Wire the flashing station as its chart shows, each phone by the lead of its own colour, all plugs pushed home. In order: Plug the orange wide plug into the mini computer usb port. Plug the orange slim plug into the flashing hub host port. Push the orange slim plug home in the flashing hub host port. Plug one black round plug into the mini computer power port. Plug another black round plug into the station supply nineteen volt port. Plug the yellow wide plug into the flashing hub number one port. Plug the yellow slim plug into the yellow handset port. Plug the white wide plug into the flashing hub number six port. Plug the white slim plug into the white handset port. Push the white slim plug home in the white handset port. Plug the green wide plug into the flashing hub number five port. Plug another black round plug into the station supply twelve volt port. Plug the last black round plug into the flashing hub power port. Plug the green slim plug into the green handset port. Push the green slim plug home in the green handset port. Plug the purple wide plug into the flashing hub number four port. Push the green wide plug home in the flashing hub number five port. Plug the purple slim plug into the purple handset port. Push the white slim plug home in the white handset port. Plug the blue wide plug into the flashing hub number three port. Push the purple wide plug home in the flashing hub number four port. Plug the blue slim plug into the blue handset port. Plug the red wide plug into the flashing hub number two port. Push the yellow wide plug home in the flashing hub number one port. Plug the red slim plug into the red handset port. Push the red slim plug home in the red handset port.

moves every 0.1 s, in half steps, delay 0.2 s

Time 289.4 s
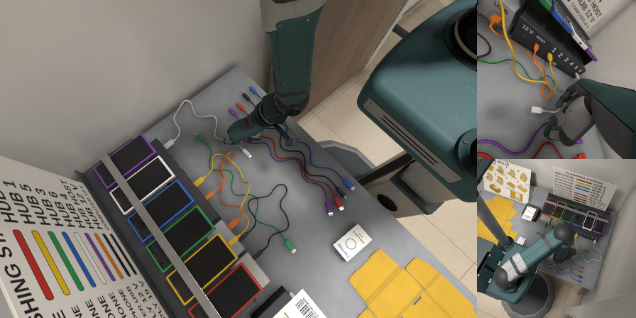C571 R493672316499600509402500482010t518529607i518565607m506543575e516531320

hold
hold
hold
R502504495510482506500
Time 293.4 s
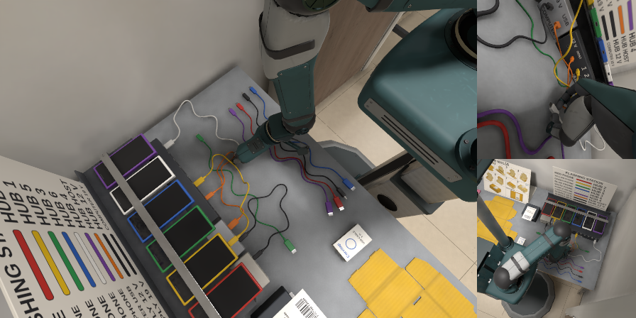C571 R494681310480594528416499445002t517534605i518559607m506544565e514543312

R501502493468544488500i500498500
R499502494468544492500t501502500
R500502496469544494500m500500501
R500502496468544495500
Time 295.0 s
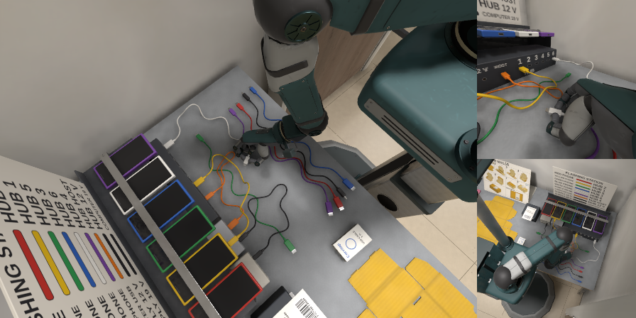C571 R495681302467579448415500553002t517535606i518559608m506544567e511558314

R510506497476510518500
R506508499489504508500
hold
hold
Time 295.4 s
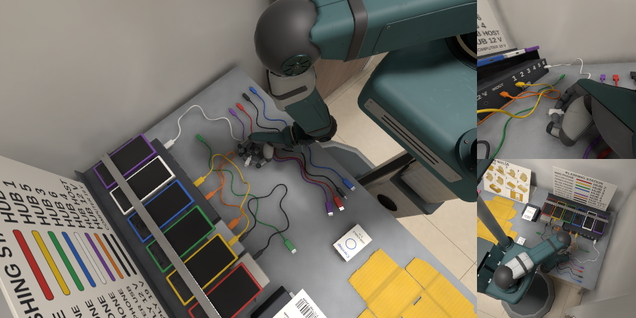C571 R495680301448557437423499563002t517535606i518559608m506545567e512571313

hold
hold
Rt501507497i501493496m501499500
Rt502513493i503487492
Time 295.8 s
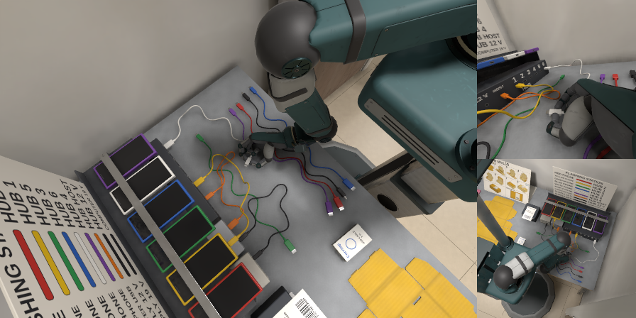C571 R495680301447556437423498564002t517535606i518559608m506545567e512572313

Rt503519490i504482489m501500498
Rm501500497
Ri502482488
Rt503518489m501500497
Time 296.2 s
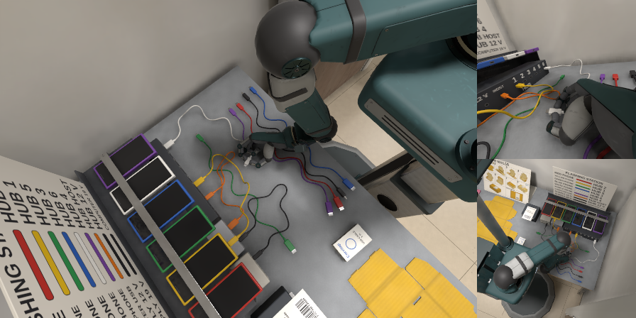C571 R495680301447556437423498564001t517536606i520559608m506545567e512572313

R505504497
R506486499
R503462501
R493440504497502499500t504517490i504483489m500500499
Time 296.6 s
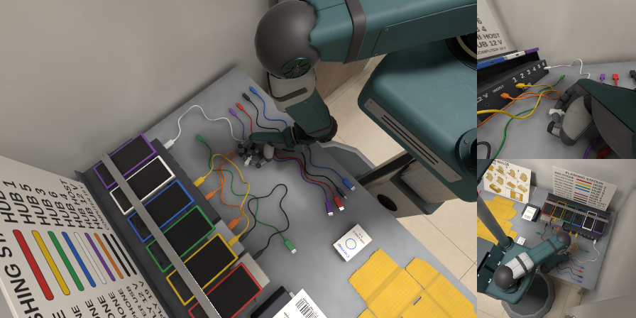C571 R495680301447556437423499564001t516536606i518559609m506546564e512572313

R483432507499502498500t503513493i503486492m500500498
R467422516502506499500t502509496i502490495
R450414525502508499500
R429428537502510499500
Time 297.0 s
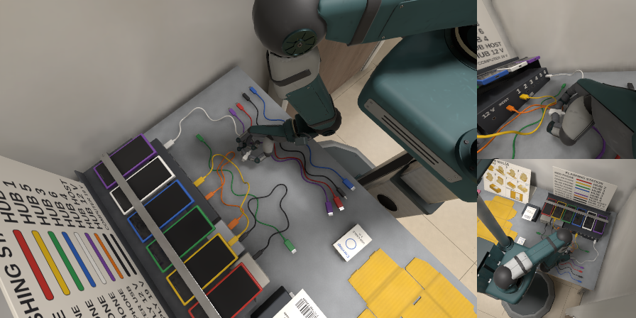C571 R494668302447557437424500565001t517536606i518559609m507545562e511561313

R413450545501512497500m500500501
R404468550503512496500
R402470554503512496500t502511494i502489494
R405462555504510498500t502513492i503487492
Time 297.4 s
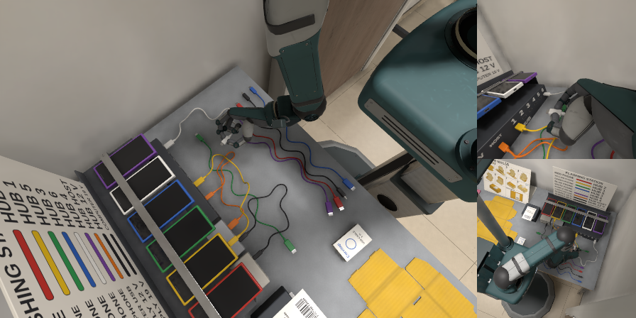C571 R478655310443558442429501571001t517535607i518558609m507545562e513542320

R408454553504510498500t502515491i503486491
R410448552503508496500t502517490i503484490
R417448548503508496500t502518489i504483489
R448464533t502519488i504482488
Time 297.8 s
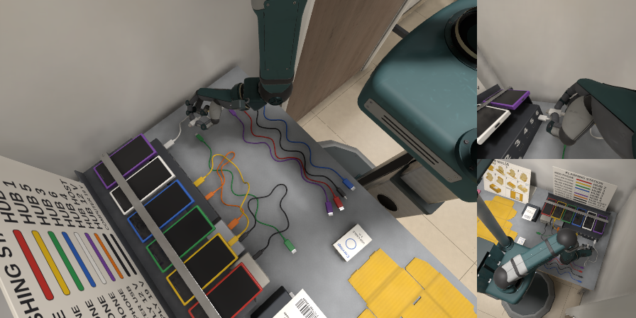C571 R459647320440560447434500575001t517535606i518558608m507545563e516531327

hold
R498498505t502518489i503483489
R501500502t502514492i503487492m500500499
Rt501509495i501491495
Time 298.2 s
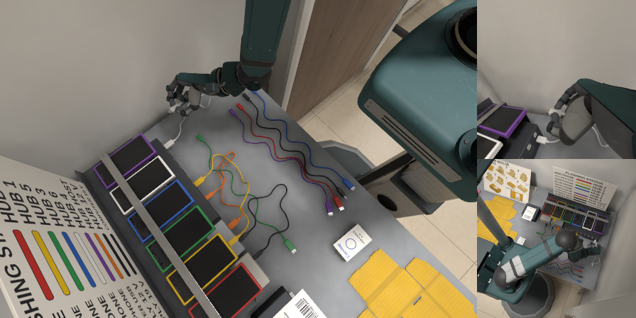C571 R449641326439561449436501577001t517535606i518558609m507545563e519525330

Ri501491495 B499500500
B493500501
Rm500500501 B483500501
B471500502
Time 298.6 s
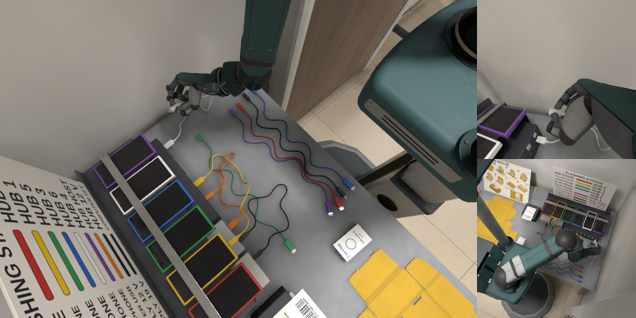C571 R449641326439561450437500577001t517535607i518558609m507545562e519525330

B460500504
B449500505
B441500505
B436500505
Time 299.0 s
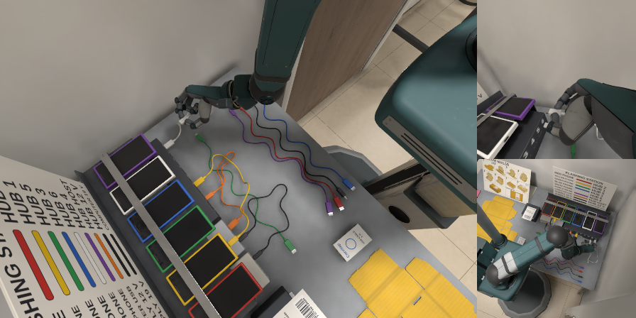C571 R457641315439561449436501577001t517535606i518558609m507545563e525525321

B432499506
B430499507
B430499505
B434500504
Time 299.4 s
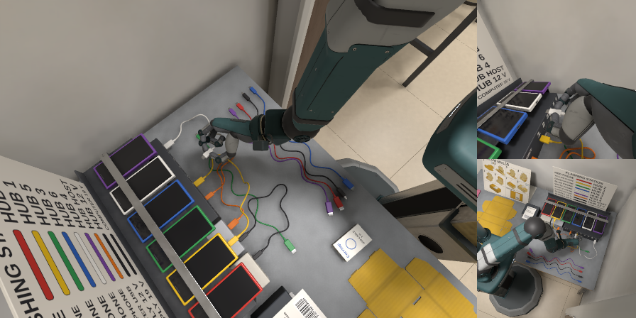C571 R474641291440561448435501576001t517535606i518558609m507545563e541525300

B439500504
B446500504
B454500504
B465500503
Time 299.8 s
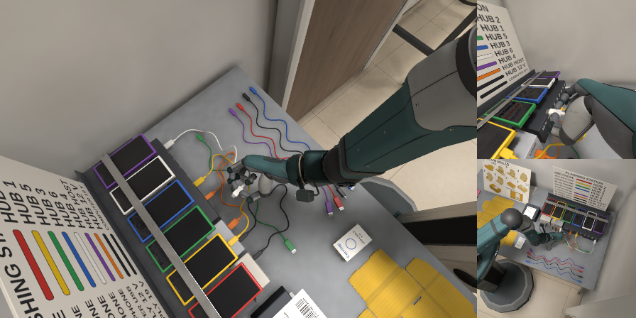C571 R490641272441561448434500575001t517535606i518558609m507545563e559525279

B476500502
B489500501
hold
hold
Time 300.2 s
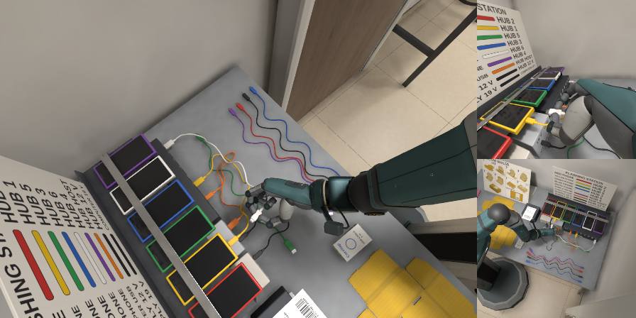C571 R500641258441561447433500574001t517535606i518558609m507545563e569525266

hold
hold
hold
hold
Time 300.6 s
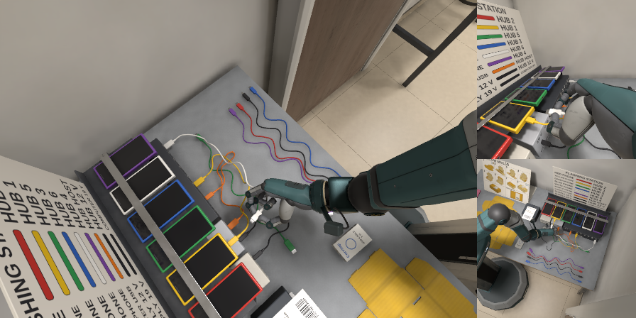C571 R500641258441561447433500574001t517535606i518558609m507545563e569525266

R496500505
R476500522500504500500
R452500542500508500500
R437498555500510500500
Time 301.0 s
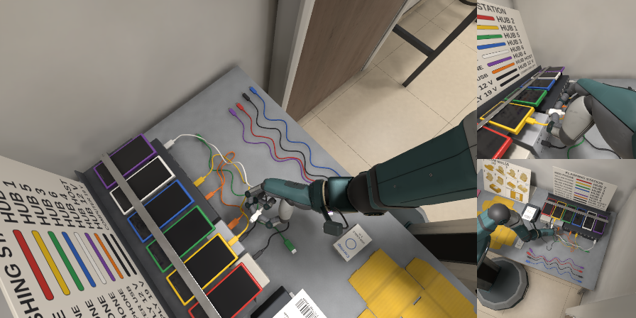C571 R499641259441561447433500575001t517535606i518558609m507545563e569525266

R440498553500510500500t502511494i502489494
R463498536t501513492i502488492
Rt502515491i503486491
Rt502514492i503487492
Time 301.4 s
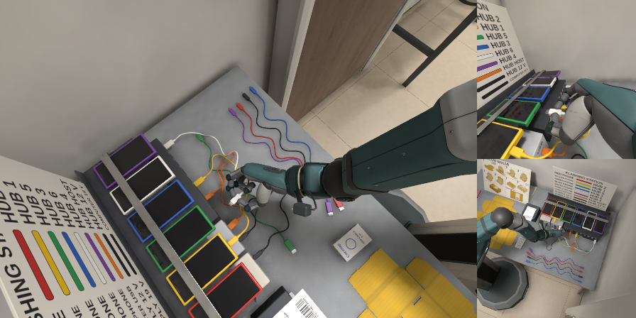C571 R488641268438561451438501578001t517535606i519558609m507545563e568528270

Rt501510495i502490495m500500499
Rt501509495i502491495 B499500500
B491500497
R500500500 B478500491
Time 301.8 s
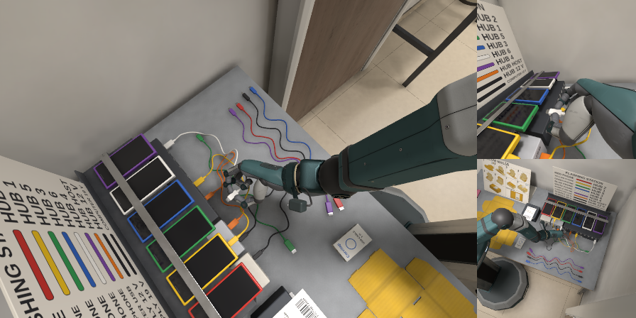C571 R487641269438561451438500579001t517535606i518558609m507545562e568528271

B468500487
B470500488
B483500493
hold
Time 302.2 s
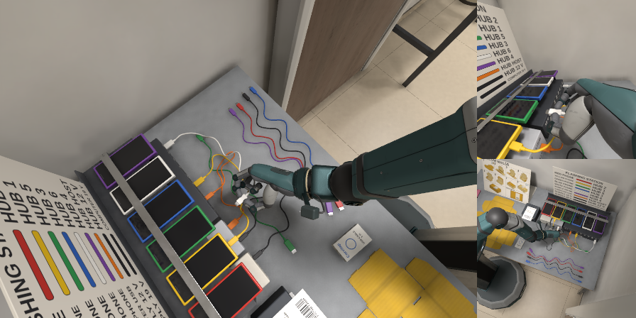C571 R494641266437561453440500580001t517535606i519558609m507545562e574528267

hold
hold
hold
hold
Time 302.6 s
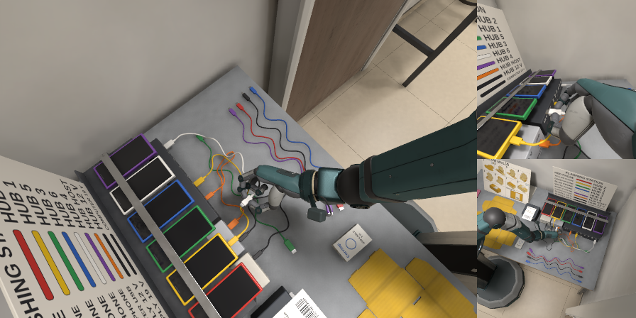C571 R495641267436561453441501581001t517535606i519558609m507545562e577528265

hold
hold
R468500525500504500500
R434500550500508500500
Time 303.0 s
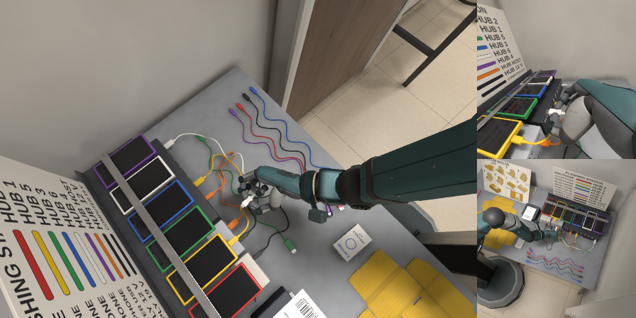C571 R495641266436561453441500581001t517535606i519558609m507545562e577528265

R414502568502508499500t501510494m500500501
R415502570502508499500t502512493i502489493
R418500570502508499500t502514492i503487492
R417500573502508499500t502516491i503485491
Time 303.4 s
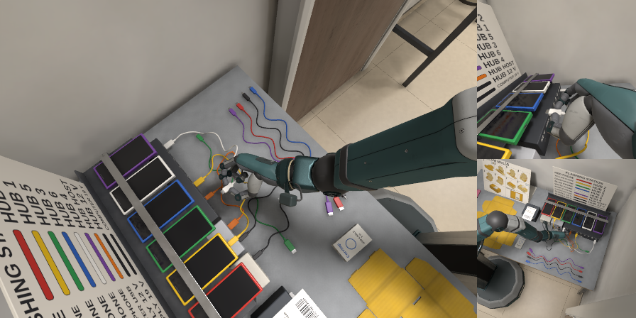C571 R482642276435562456444500583001t517535606i519558609m507545562e575533268

R417504573501508497500t502518489i504484489
R419512569500508500500t502519487i504482488
R426526561500506500500
R437538548
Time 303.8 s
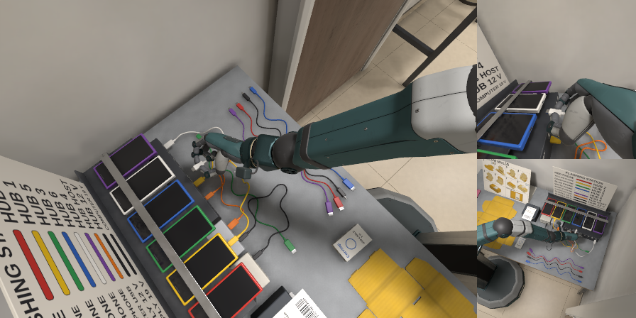C571 R464642289433563459449501586001t517535606i518558609m507545563e573544273

R455536527
R473526508
R482518496501498502500
R484516493t502516491i503485491
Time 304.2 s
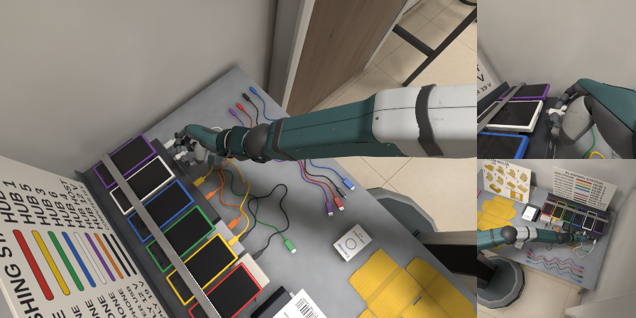C571 R453649296433563461450501587001t517536606i518558609m507545563e572563276

R490512494t501512493i502489493m500500499
R496504497500500500500t501509495i502491495
hold
hold
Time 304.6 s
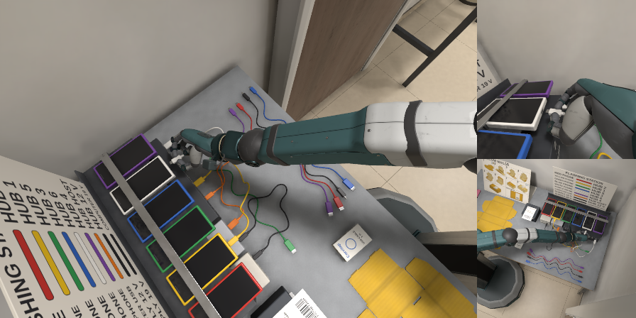C571 R450652295433563460449501586001t517535607i518558609m507545562e572571275

hold
hold
hold
R497502499502500499500
R494504497501498497500
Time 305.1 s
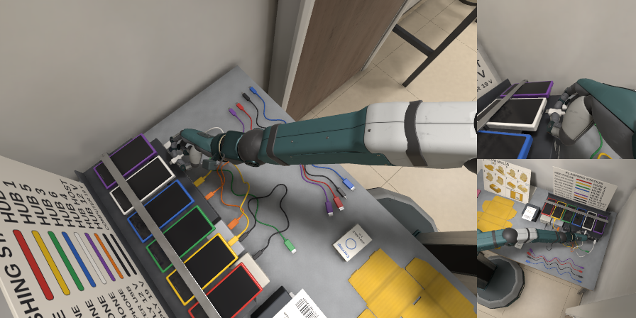C571 R450651295433563460449500586001t517536606i519558609m507545562e572571275

R493504495501498497500
R493502495502498499500
R495500496
R497500495
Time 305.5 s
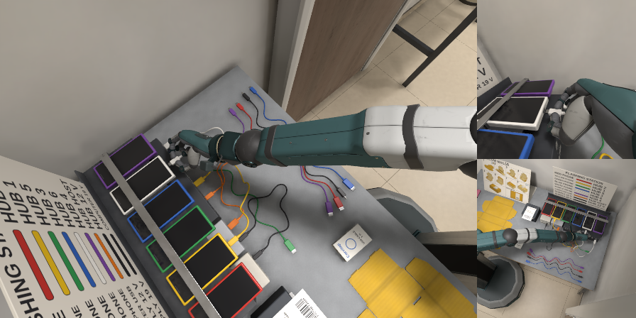C571 R449652294434564460449501586001t517536606i519558609m507545562e573574274

R495498496
hold
Rt501511494i501489494m500500501
Rt502513493i502488493
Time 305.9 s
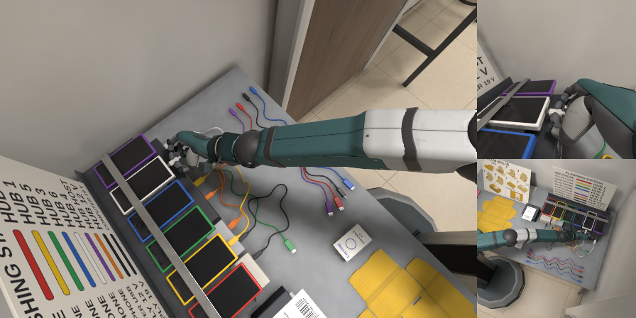C571 R448652293434564460448500585001t517536606i519558609m507545562e573575274

Rt502515491i502486491
Rt503516490i502484490
Rt503518489i500483489
Rt504519488i501482488
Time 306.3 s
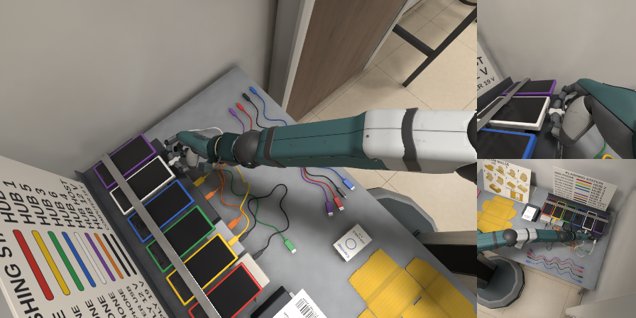C571 R448652293434564460448500585001t517536606i522558608m507545563e573576274

R499500498
hold
hold
hold
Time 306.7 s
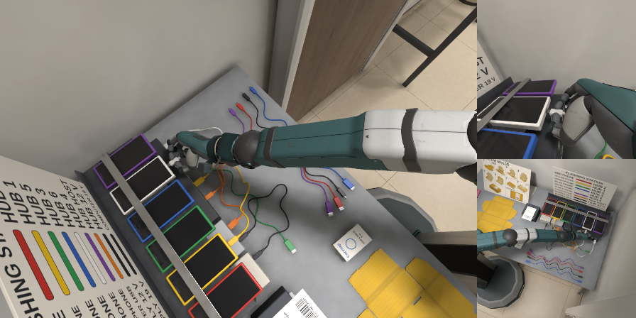C571 R448652293434564460448500585001t516536606i518559609m507545563e573576274

R501500502
R505500504
R506500506t504517490i503483489
R506498506t503513492i503487492m500500499
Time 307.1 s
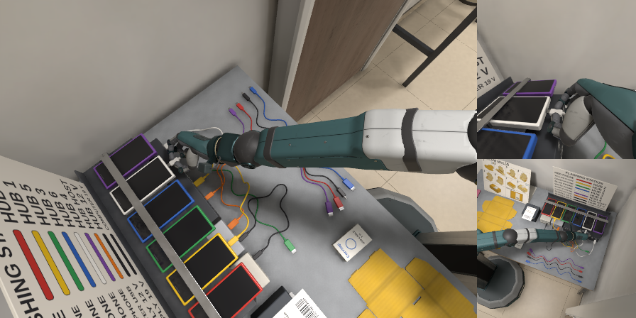C571 R448652293434564460448500585001t516536606i518559609m507545563e573575274

Rt502509495i502491495
R501498502
R500498500
Ri499491495
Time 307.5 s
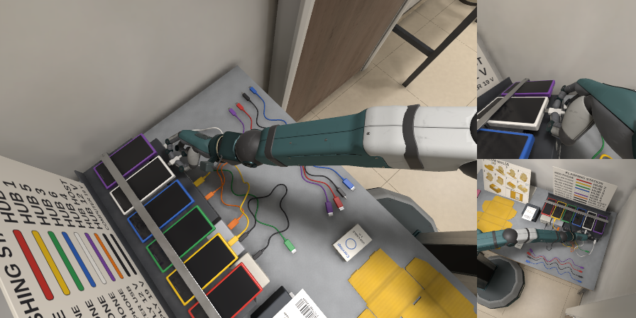C571 R449652294434564460448500586001t518536606i522558609m507545562e573574274

R502498499
hold
hold
R500498500
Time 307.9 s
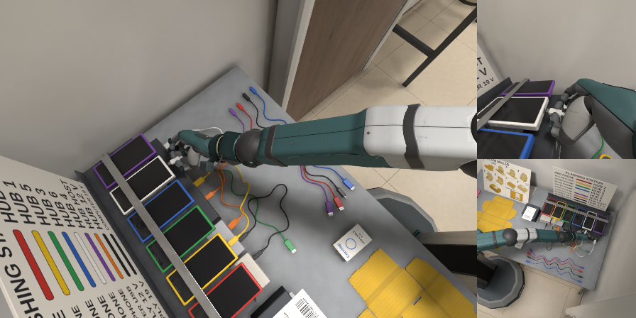C571 R449652294434564460448500586001t518535606i519558609m507545562e572573274

R499496498
hold
R498498496
R495500496
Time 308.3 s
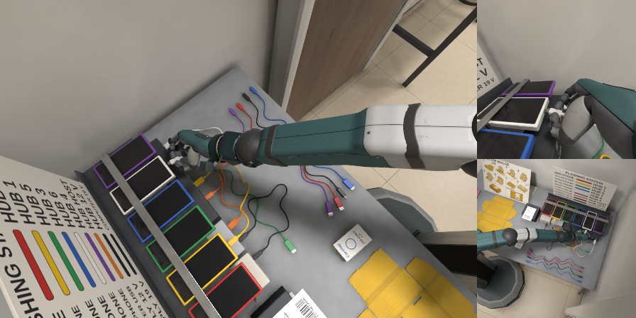C571 R449651294434564460448500586001t518535606i519558609m507545562e572573274

R495500496
R495500496
Rt502512494i502490494m500500501
R498500496t502513493i502488493
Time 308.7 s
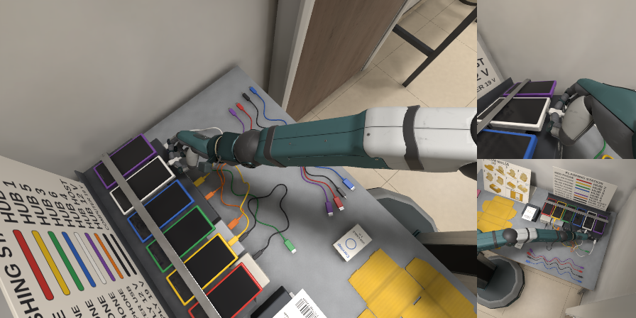C571 R448651293434564460448500585001t518535606i518558609m507545562e572574274

Rt502515492i502486492
Rt502517490i503485490
Rt503518489i503483489
Rt503518489i500482488
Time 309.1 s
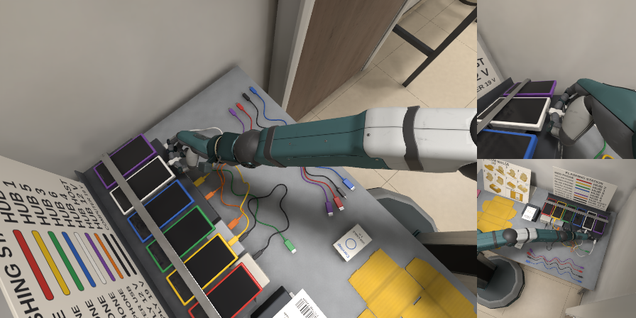C571 R448652293434564460448500585001t517536606i521558609m507545563e573574274

hold
Rt504517490i502483489
Rt505519488i504482487
hold
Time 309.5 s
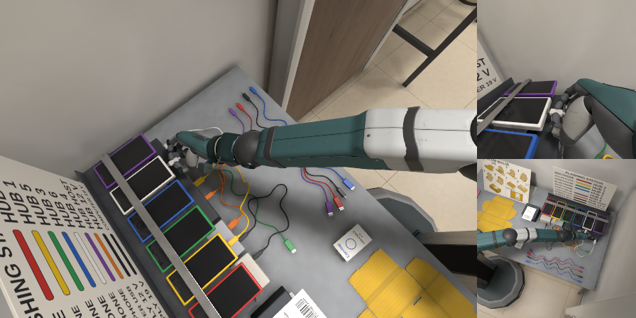C571 R448651293434564460448500585001t516536606i518559609m507545563e573574274

hold
hold
R497500499500500500500
hold
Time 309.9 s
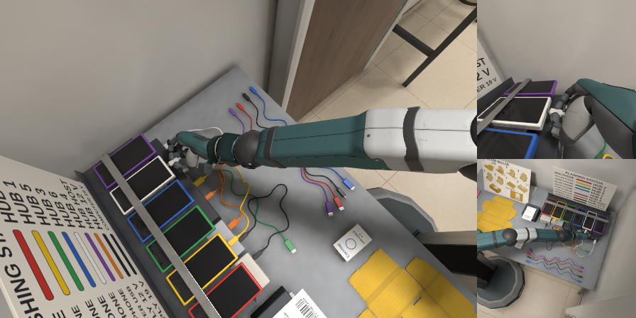C571 R448651293434564460448500585001t517536606i518559609m507545563e572574274

hold
hold
hold
hold
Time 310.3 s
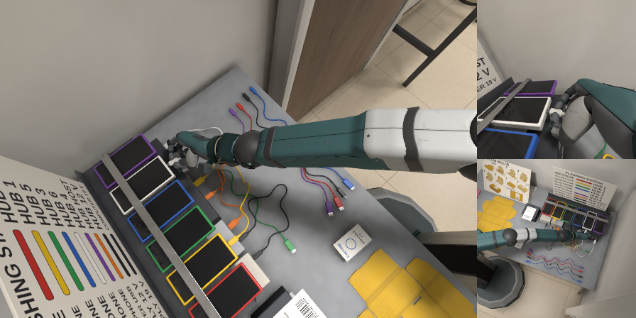C571 R448652293435564460448500585001t517536606i518559609m507545563e573574274

hold
hold
hold
hold
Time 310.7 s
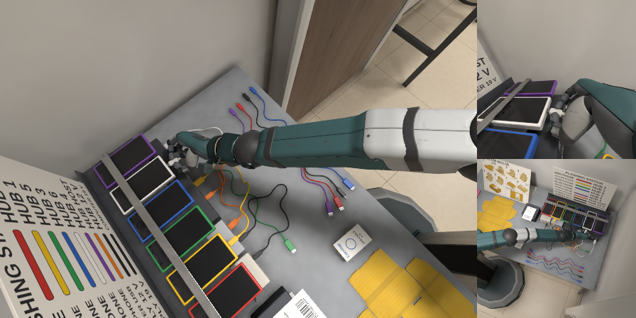C571 R448652293435564460448500585001t518536606i518558608m507545563e573574274

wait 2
R496498497
R495498496
R494498494500498500500
R493498495
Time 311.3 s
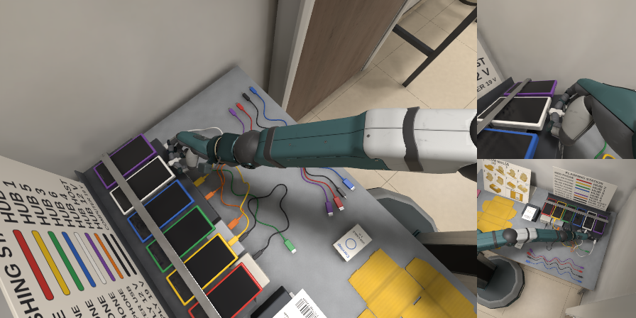C571 R448652293435564460448500585001t518536606i518558608m507545563e573574274

hold
hold
hold
hold
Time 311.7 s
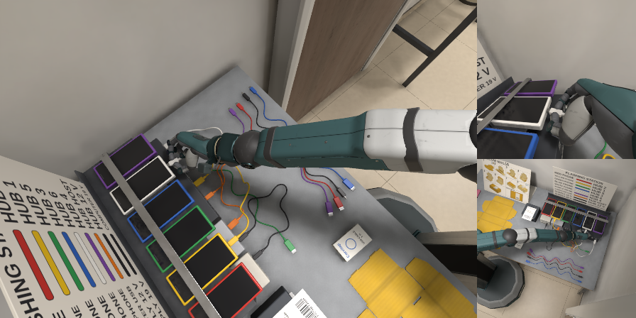C571 R448652293435564460448501585001t518536606i518558608m507545563e573575274

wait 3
R493496495
R493494495
R490494494
R489494492
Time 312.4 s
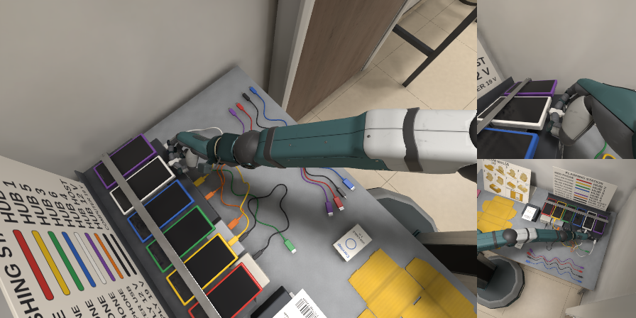C571 R448652293435564460448501585001t518536606i518559608m507545563e573575274

R490494490
R488494491
hold
hold
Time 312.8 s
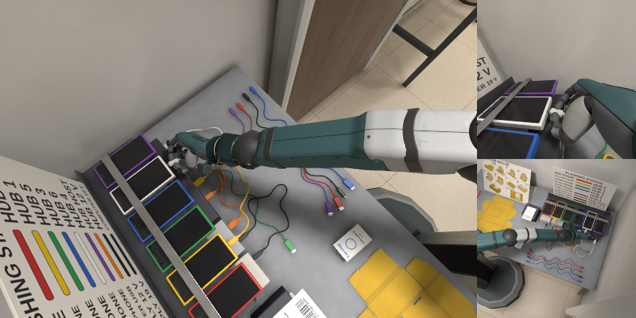C571 R448652292435564459448501585001t517536606i518558608m507545563e573575273

Rt503519489
hold
hold
hold
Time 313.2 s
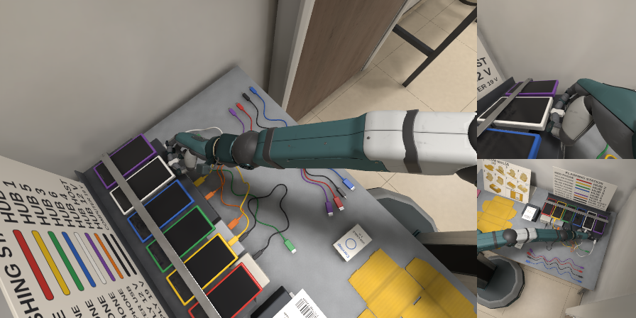C571 R447651292435564459447501585001t517536606i518558608m507545563e573576273

hold
R491496491
R490496490
R489496488
R489496488502498499500
R489496488
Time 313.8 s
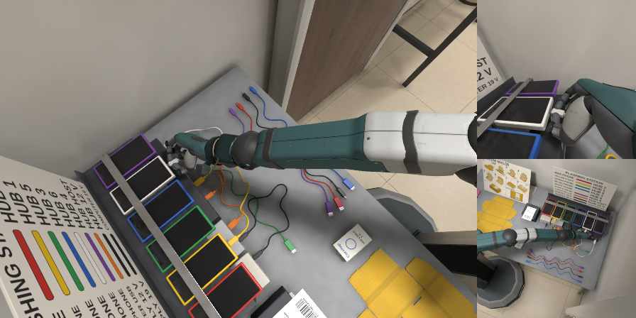C571 R447651292435564459447501585001t516536606i518559608m507545563e573576273

R492496489501498502500
hold
hold
hold
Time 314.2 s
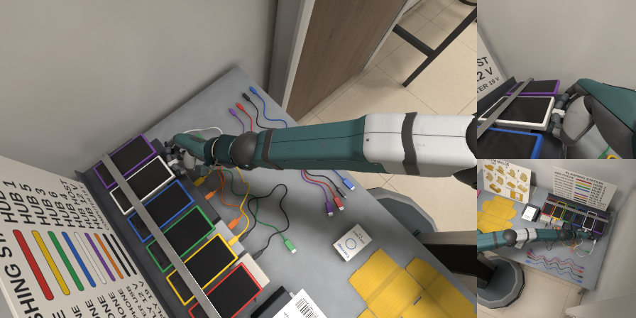C571 R447652291435564459447501585001t515536606i518559608m507545563e573578273

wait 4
R490494490
R488494491
R489494492
R489494492
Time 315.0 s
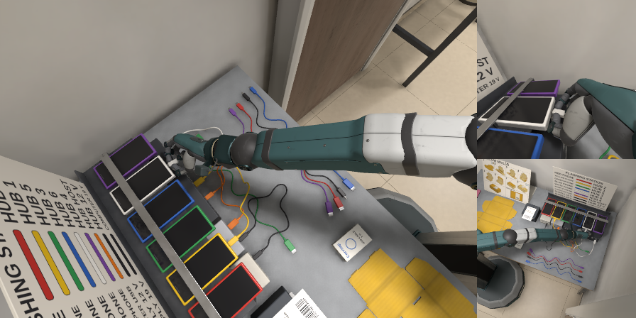C571 R446652291435564459447501585001t515536606i518559608m507545563e573578273

hold
hold
hold
hold
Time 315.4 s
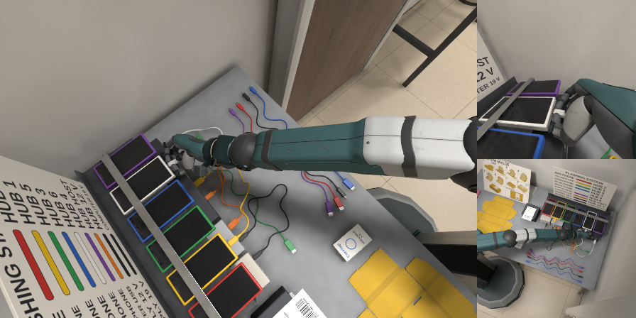C571 R446652291435564459447501585001t515536606i518559608m507545563e573580272

hold
R493494495
hold
hold
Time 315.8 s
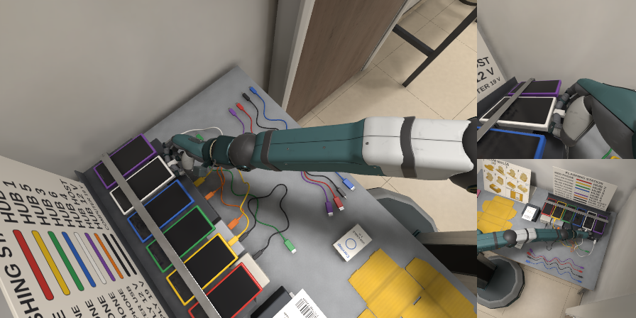C571 R446652291435564459447500585001t515536606i518559608m507545563e573580272

R495496496
R496498497
R497500499
R498500501500500500500
